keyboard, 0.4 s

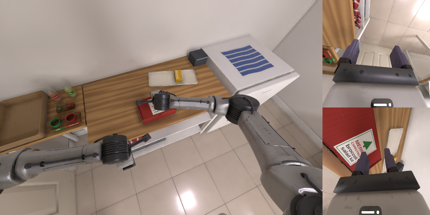R -37 615 405, -23 77 60, -28 -64 71, 40. L -141 560 85, -3 100 7, 37 7 -93, 80. Base. Camera 764, 0 87 49, 100 0 0

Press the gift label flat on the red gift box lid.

R> d19 r40 s47 z31
